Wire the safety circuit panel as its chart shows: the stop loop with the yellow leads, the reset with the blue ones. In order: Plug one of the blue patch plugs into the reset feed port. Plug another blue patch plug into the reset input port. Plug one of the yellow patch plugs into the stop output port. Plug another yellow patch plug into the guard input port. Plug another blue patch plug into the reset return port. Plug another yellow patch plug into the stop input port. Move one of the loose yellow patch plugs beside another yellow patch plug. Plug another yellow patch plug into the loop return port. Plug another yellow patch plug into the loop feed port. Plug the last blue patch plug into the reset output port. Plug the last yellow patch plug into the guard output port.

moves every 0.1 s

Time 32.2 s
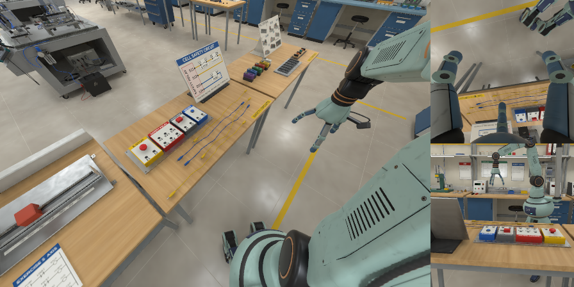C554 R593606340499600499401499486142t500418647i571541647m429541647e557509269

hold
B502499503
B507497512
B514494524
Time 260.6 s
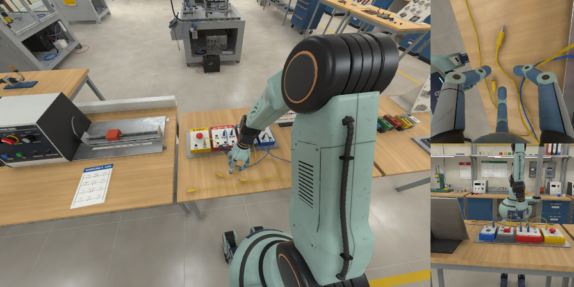C554 R522663330481595474557532576046t500469647i527515647m473515647e541528303

R492503500492526507500t500499500
R493503500493526508500t500498500i501501500m498501500
R492503499494526509500t500499500
R492504498494526510500t500498500i502501500
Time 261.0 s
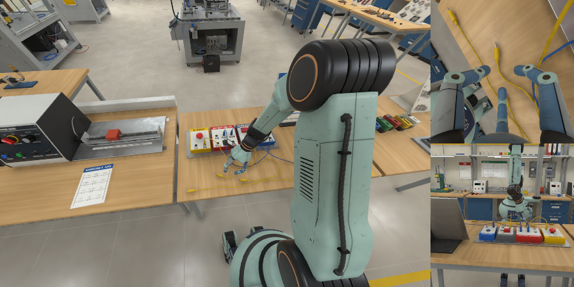C554 R517664330459588476576547544049t500468647i528516647m472516647e545531306

R493503498495526510500t500499500
R493503498497527510500t500499500m499501500
R492503498498527511500t500499500
R491504497499526511500i501501500m499501500
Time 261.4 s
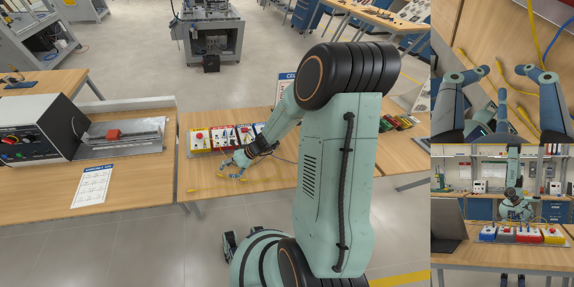C554 R513665330440579492579561510052t500466647i529517647m471517647e549533308

R491504497499525511500t500499500m499500500
R492503497500525510500t500499500m499500500
R493503498501522509500i501500500
R494502498502518507500
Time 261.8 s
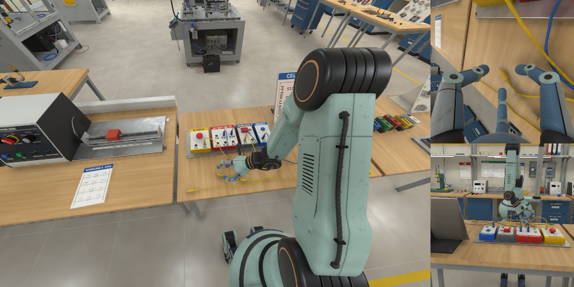C554 R510666330430570515569571484054t500465647i530518647m470517647e551535311

R495502499502514505500
R497501500501509504500
R499501500501504502500
R500500500
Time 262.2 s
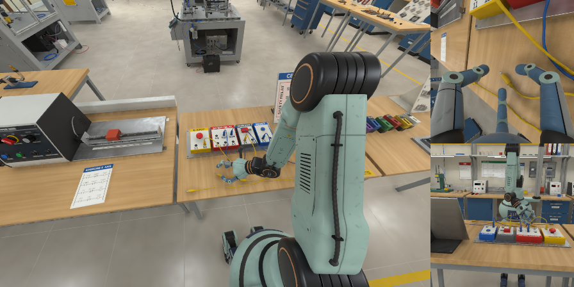C554 R509667330430567524563574478054t500465647i530517647m470517647e551538313

hold
hold
R499500500t500510500i491495500m508495500
R498502498500501500500t500512500i489494500m511494500
R497503497t500512500i489494500m510494500
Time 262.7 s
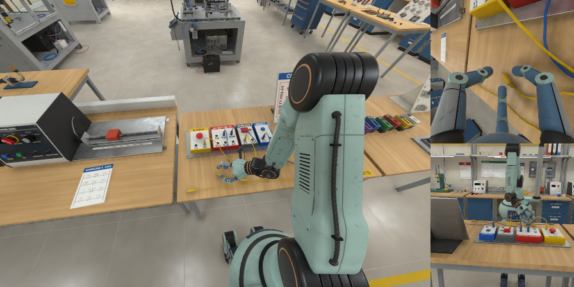C554 R508667329430567525563574478036t500475647i523513647m477513647e551538313

R496503497500501500500t500504499i494497498m505497498
R496503497t500502500i497498500m502499500
R496503497t500503499i496497499m504498499
R497504498t500507498i492495497m508495497
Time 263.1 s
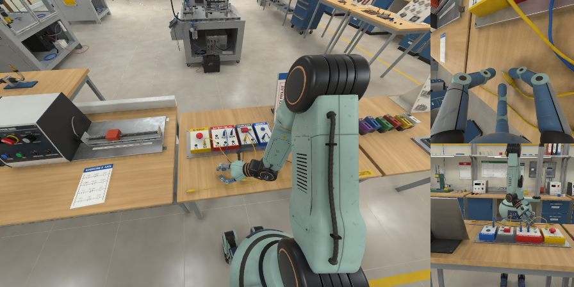C554 R506668328430567525563574477025t500479646i518510646m482510646e549539314

R497504497t500501500i501500500m501500500
R497503498t500498501i502502501m498501501
R497504498i504503502
R498505499
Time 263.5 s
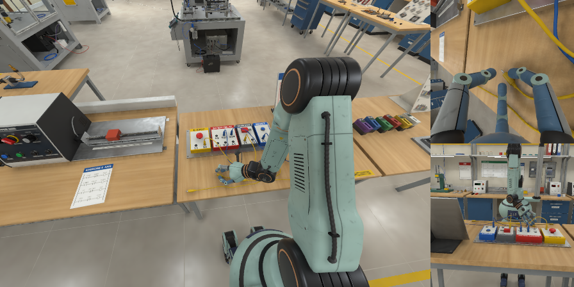C554 R505670327430567525563574477026t500479647i518511647m482510646e548541315

R498505499
R499505499
R499505499
R498505499
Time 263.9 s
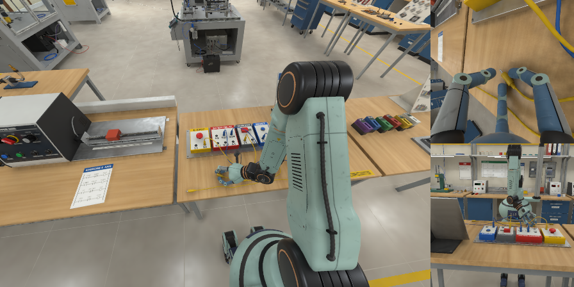C554 R505672327430567525563574477026t500479647i518511647m482511646e547543317

R498505499
R498505499
R499505499
R500499500
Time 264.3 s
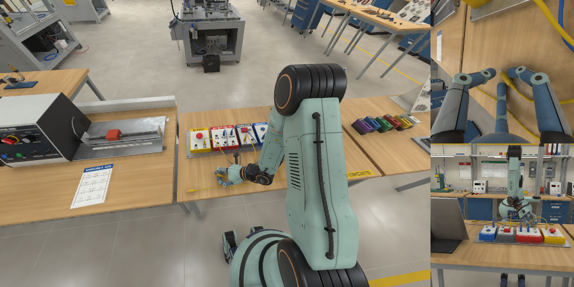C554 R504674327430567525563574478025t500479647i518508646m482508645e547545318

R500498501
Rm499502501
hold
Ri501501500
hold
R500501500t500503499i497499499m503499499
R500504500t500506498i493496497m507497497
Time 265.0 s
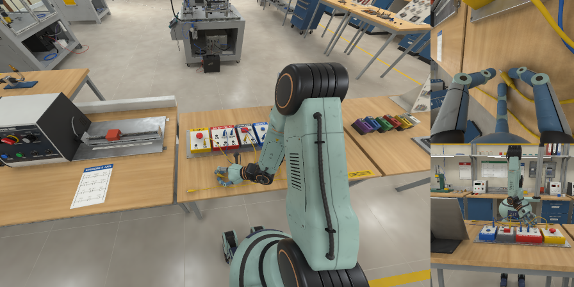C554 R504673327430567525563574477026t500479647i518510646m482510646e547545318

R500506500t500508496i489494495m510495495
R500506500t500509496i488494494m512495494
R500505500t500504499i494498498m506498498
R500504500t500503499i492498497m508499497
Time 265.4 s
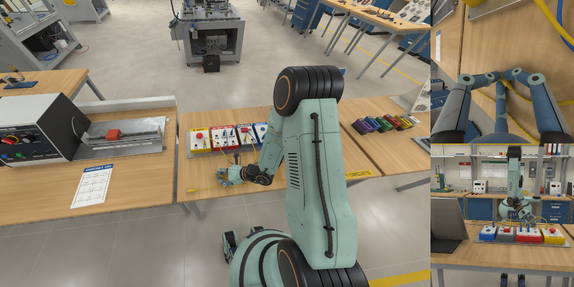C554 R504675327430567525563574477009t500488643i512503643m488503642e547547319

R499503500t500503499
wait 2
Rm508501498
R499499501
R499493501
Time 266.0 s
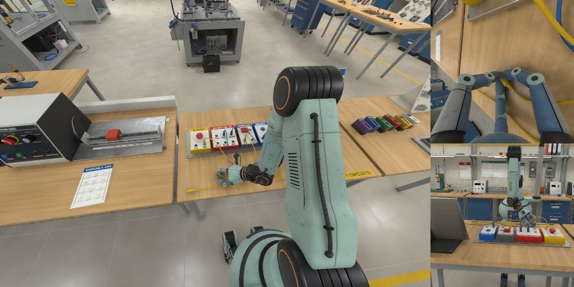C554 R504675327430567525563574477008t500488643i512503643m488503643e547547319

R499488500i492500497
R500487499i491499496m509498496
R500487500t500499500
R500486500
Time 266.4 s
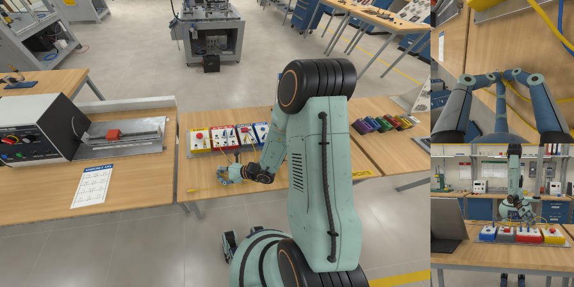C554 R504670327430567526563574477007t500490642i512504643m488504644e547541315

R500488500
R500494500t500501499i492498496m508499496
hold
Rt500501500
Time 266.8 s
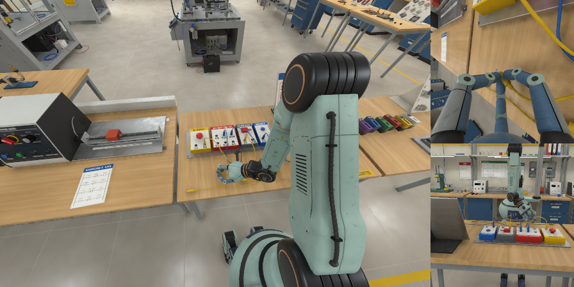C554 R504667327430567525563574477008t500490642i512503643m488504643e547538313

hold
R500497500499499499500
R499489501498497496500
R498481502498495493500
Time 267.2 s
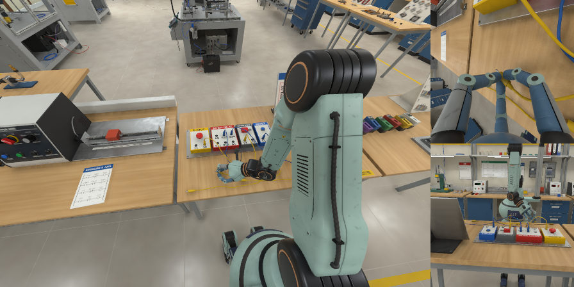C554 R504665327431569523565572478007t500490642i512503643m488504643e546535309

R497474502497493490500
R497468503496491487500
R497464504496489485500
R496464506497489484500
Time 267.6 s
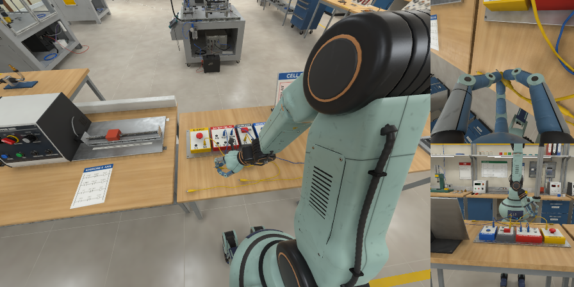C554 R503652327442581511579559484007t500490642i512503643m488504643e544520291

R494466509498489484500
R490471512498490483500
R485478516499491483500
R481484520499492482500m508499497
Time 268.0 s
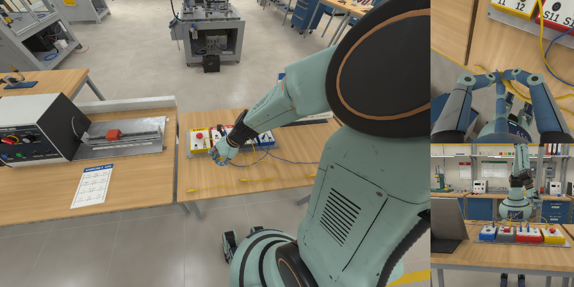C554 R499640332463593502593537496007t500490642i512503643m488504643e541514280

R478490523499493482500
R476493526500494481500
R476495526501494481500i492499496
R476495526502495481500
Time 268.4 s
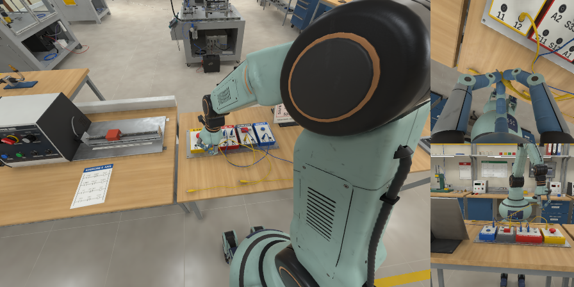C554 R490637342490600499599510506007t500490642i512503643m488504644e531518286

R477495525502496481500
R478497523502498481500
R479500521502500481500
R481502518502502481500
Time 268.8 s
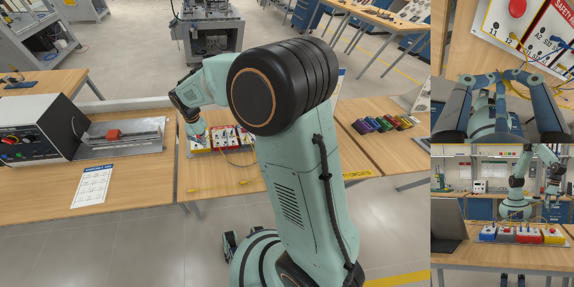C554 R482635353519598502598481510007t500490642i512503643m488504644e517529294

R484503516502503481500m508499496
R485504515502504481500t500501499
R486505515501505481500i492499497
R485511515501505481500
